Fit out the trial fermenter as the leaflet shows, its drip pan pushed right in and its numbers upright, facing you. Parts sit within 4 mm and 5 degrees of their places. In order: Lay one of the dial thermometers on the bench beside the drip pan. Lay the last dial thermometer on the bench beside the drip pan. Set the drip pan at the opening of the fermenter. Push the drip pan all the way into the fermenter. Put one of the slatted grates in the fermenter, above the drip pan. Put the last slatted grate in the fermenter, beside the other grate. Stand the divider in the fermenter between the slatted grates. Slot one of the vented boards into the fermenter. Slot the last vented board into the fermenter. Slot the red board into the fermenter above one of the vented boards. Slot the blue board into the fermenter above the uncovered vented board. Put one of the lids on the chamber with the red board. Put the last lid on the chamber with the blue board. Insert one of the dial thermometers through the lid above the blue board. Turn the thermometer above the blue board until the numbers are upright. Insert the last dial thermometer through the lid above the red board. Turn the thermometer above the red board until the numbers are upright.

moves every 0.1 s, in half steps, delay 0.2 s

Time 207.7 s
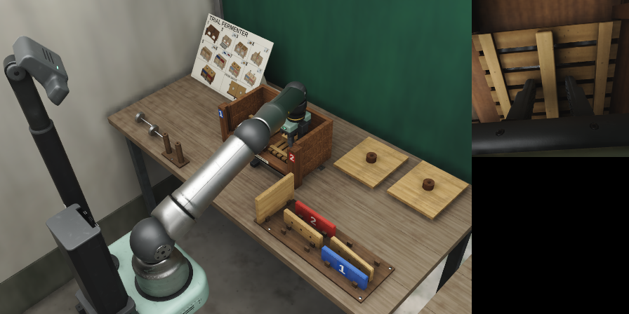C541 R526789594500600500575500566037e488709514

R492404483500512500500
R486412467503522499500
R481434454503532497500
R480456447503536497500
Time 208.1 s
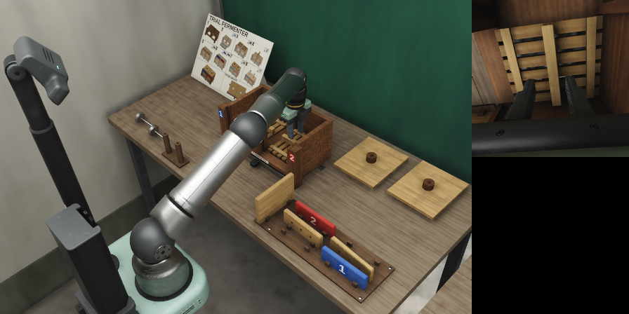C541 R526772592501600500578500563037e486701511

R478468446503536499500e485436442
R479472444503536499500e483442446
R478474446503538499500
R478478448503538499500
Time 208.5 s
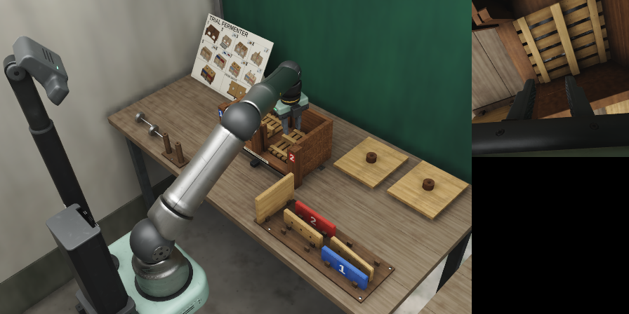C541 R521760580503600503593496538037e482681496

R480484447505536498500
R481488445505536498500
R479490444504536500500
R478494446504536500500
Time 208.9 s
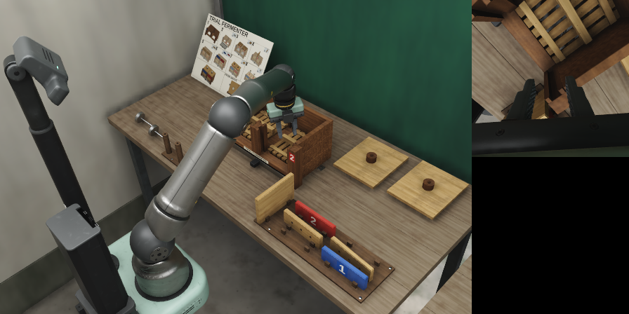C541 R517757569506600505599494513037e476672488

R478500446504536500500
R478504446504536500500
R478508446504536500503
R479512444506536501500
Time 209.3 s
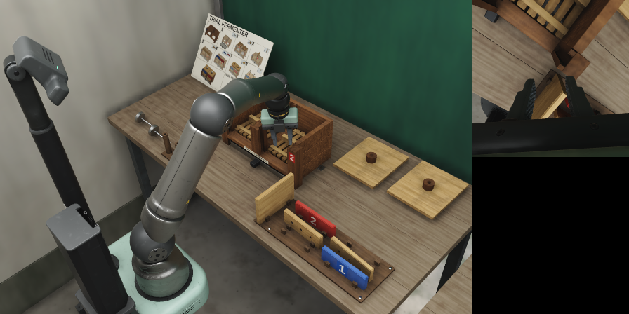C541 R512756556508599507598493482037e465661478

R478516446506536501500
R478520446506536501500
R478522446506536501500
R479522444505536502500
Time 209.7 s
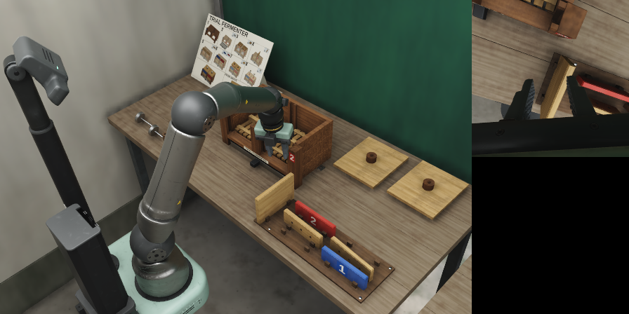C541 R507759544510599509589495455040e455655472

R480522447505536502500
R481522450506532501500
R483518459506528501500
R491510476502516501500
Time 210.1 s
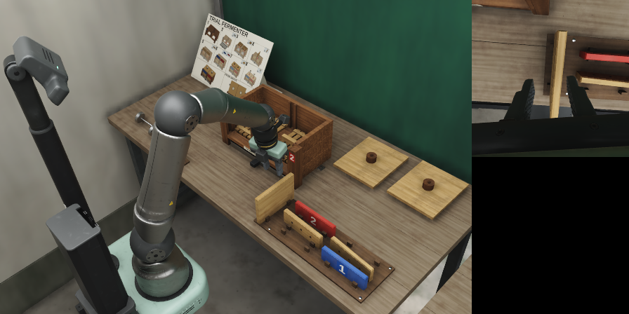C541 R502764532512599511573498432040e448652469

R497502492
R498500499500500500500
hold
hold
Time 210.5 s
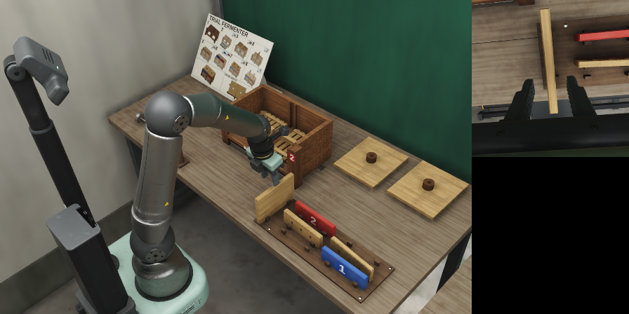C541 R501765527513598511566500425040e446651468

hold
hold
R500526500
R500552500
R500560500
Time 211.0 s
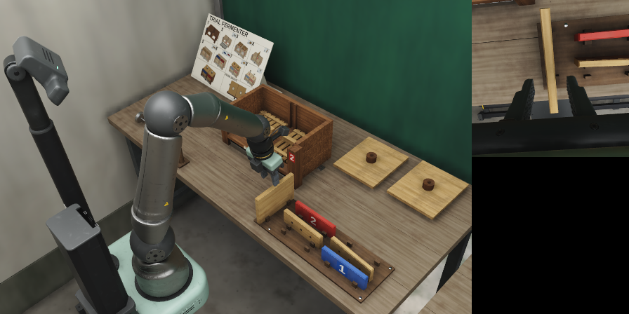C541 R501766527513598512566500425040e447652468

R500552500
R500538500
R500524500
R500512500
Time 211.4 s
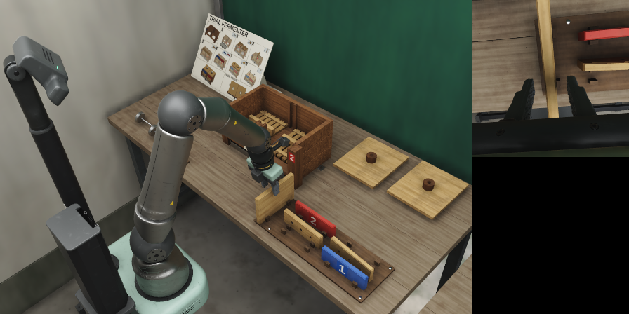C541 R500778527513598512566500425040e454655472

hold
hold
R500498500500500500460
hold
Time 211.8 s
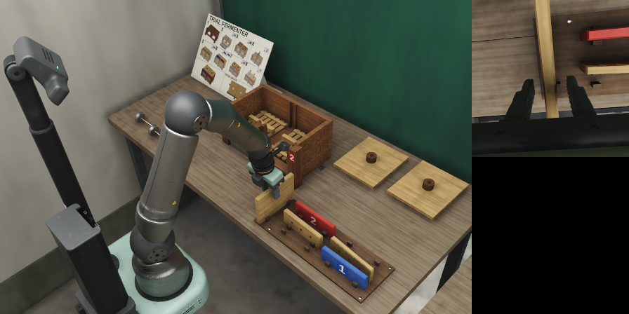C541 R501780527513598512566500425040e455655473

hold
hold
hold
hold
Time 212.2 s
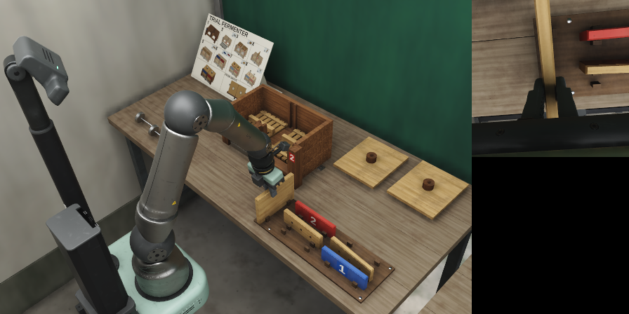C541 R501780527513598512566500425014e455655473

R500478500
R500452500
R500424500
R500406500
R500398500
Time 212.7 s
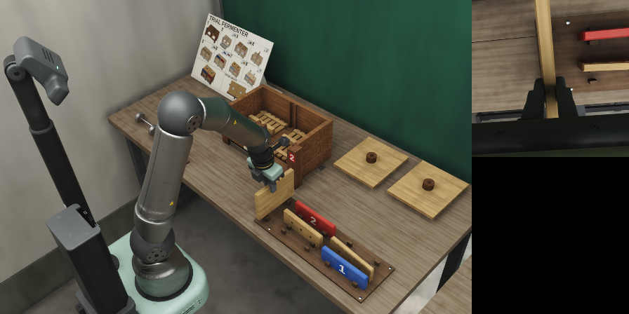C541 R501771527513598512566500425014e449653469

R500396500
R500396504
R501400512
R505410533
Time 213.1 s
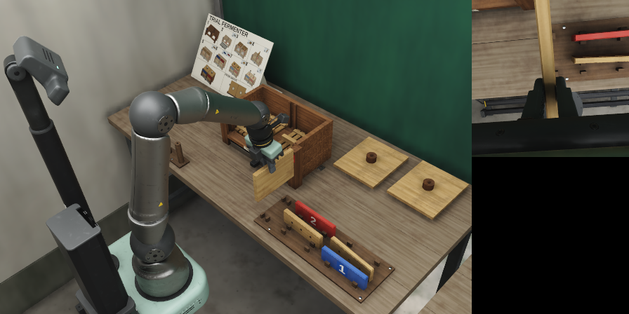C541 R500748528513598512566500425014e435649464

R508424559
R509448581
R510468595e566516528
R511480602
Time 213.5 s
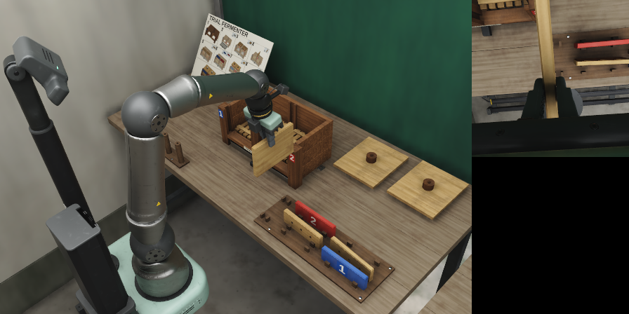C541 R501732537513598511566500425014e434649465

R513486602
R509494605
R510498603
R511504602
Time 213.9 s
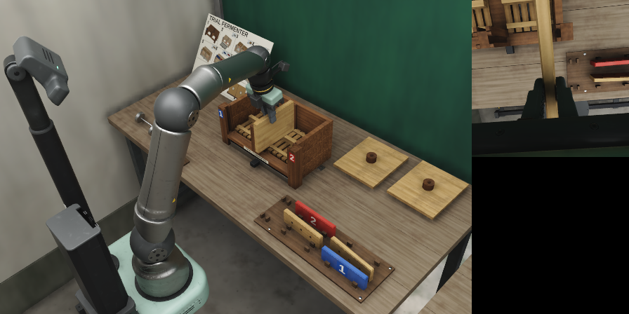C541 R504728559513599511566500425014e450653474

R511508602
R511514602
R509516601
R509520601
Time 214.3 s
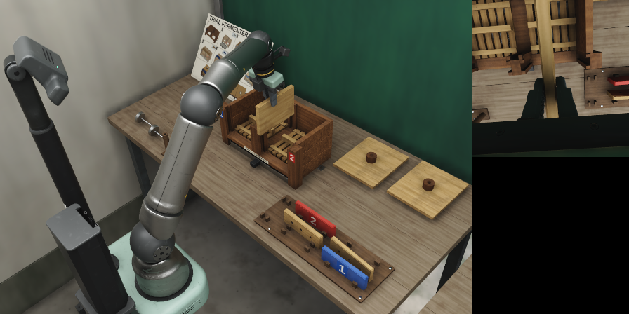C541 R506729581513599511566500425014e462663490

R509520596
R508516578
R507510556
R505502528
